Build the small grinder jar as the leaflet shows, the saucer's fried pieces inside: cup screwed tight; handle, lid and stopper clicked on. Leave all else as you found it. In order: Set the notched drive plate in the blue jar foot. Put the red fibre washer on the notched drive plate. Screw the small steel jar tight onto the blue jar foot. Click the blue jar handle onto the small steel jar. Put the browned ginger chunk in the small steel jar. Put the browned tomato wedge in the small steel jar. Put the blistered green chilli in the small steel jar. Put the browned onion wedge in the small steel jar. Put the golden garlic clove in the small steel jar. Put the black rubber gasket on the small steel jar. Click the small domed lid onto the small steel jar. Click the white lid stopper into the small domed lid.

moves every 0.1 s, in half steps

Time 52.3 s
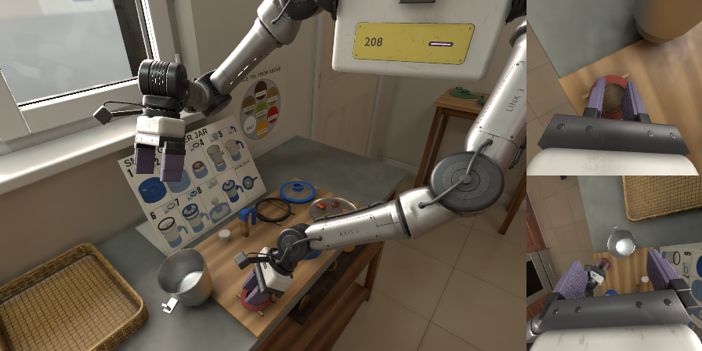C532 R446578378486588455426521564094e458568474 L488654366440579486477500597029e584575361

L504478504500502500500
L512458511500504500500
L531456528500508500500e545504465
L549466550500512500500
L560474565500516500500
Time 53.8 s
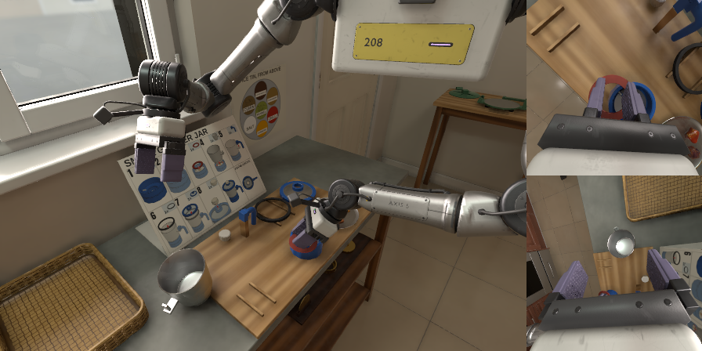C532 R446578378486588455426521564094e458568474 L518641398439579503505500600029e610580351

hold
hold
hold
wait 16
L508500521
L516502542
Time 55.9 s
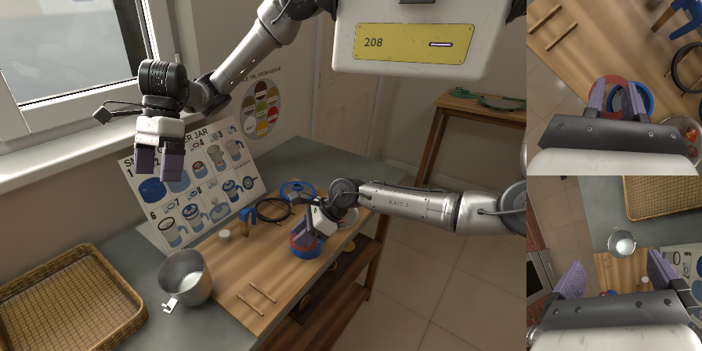C532 R446578378486588455426521564094e458568474 L519641401439579503505500600029e610581352

L519504547
L515504537
L510510525
L507516517500500503500
L503520508
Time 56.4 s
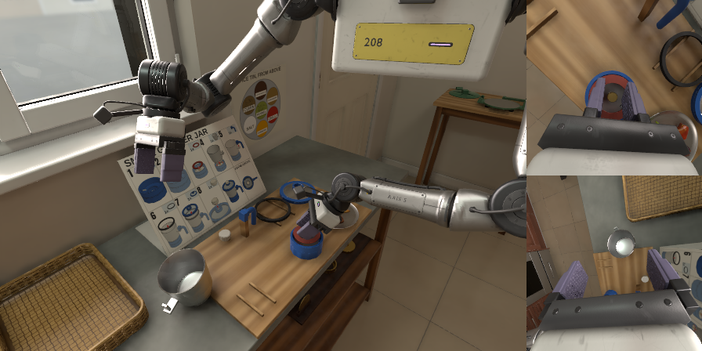C532 R446578378486588455426521564094e458568474 L522643408438578503505500600029e612585357

L501522501500500500500
L499524499
L500522500
L501514501
hold
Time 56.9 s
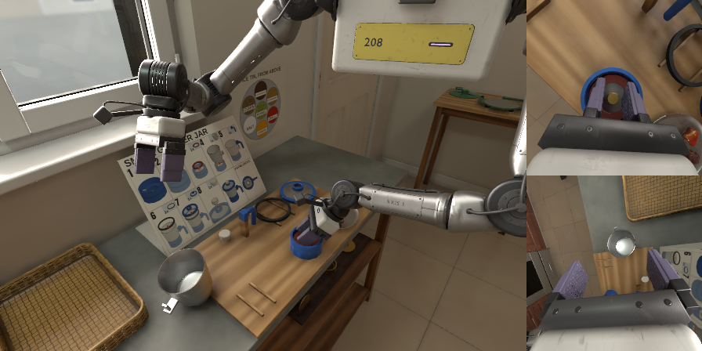C532 R446578378486588455426521564094e458568474 L522648409438579503505500600029e612586359

hold
hold
hold
hold
hold
hold
hold
hold
hold
hold
hold
hold
hold
L499500499
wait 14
L500500500500500500494
hold
hold
hold
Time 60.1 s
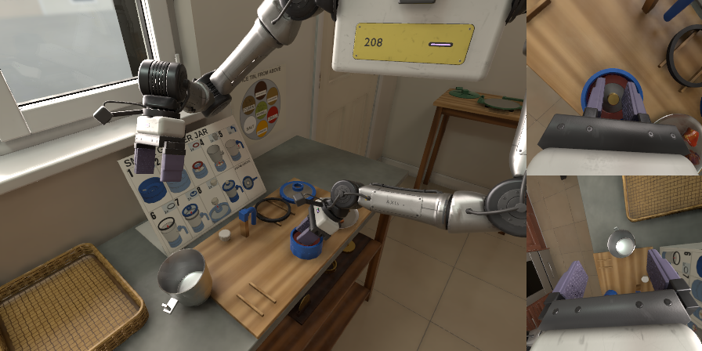C532 R446578378486588455426521564094e458568474 L522648408438579503505500600027e612586359

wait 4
L500500500500500500509
hold
L500500500500502500500
hold
hold
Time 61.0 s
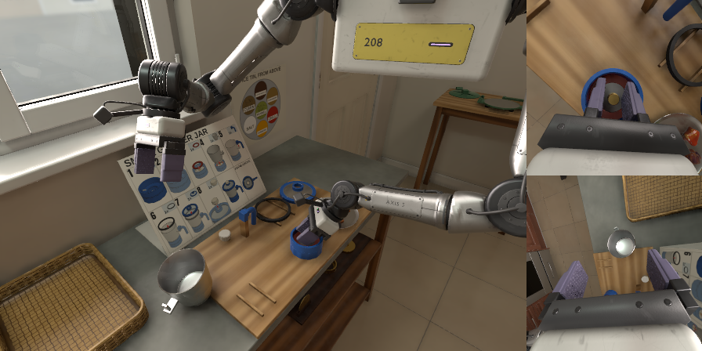C532 R446578378486588455426521564094e458568474 L522648408438579504506500600028e612586359

hold
L500500500500502500500
hold
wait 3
L501500501
hold
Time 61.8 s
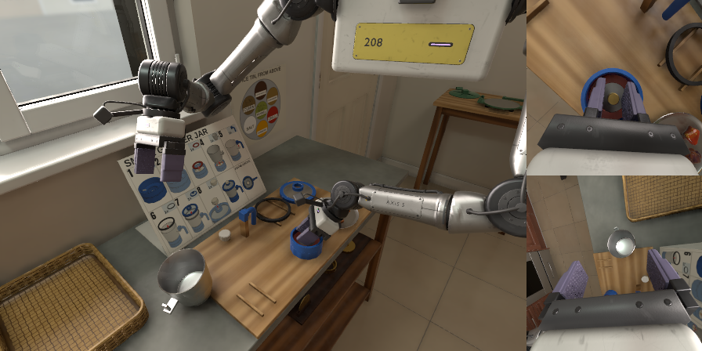C532 R446578378486588455426521564094e458568474 L522648409438579504507500600028e612585359

hold
hold
L500500500500500500495
hold
hold
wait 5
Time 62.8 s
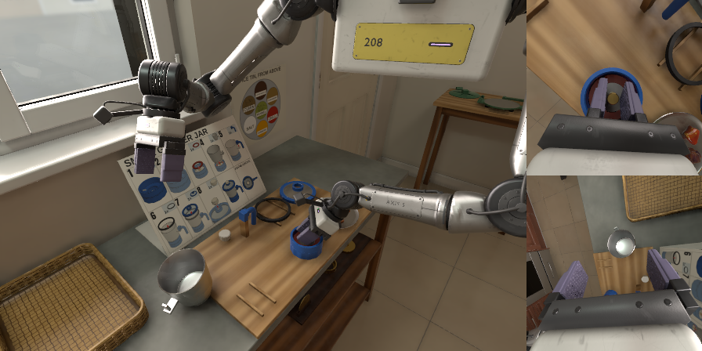C532 R446578378486588455426521564094e458568474 L522648409438579504507500600023e612585359

R501510496503488500468 L500476500
R501522493506474500500 L504452498500502503540
R502534489509460502500 L514450494504506517540
R506544487511448502500 L528466490507510531540
R508552485514438502500 L539484490509514541540
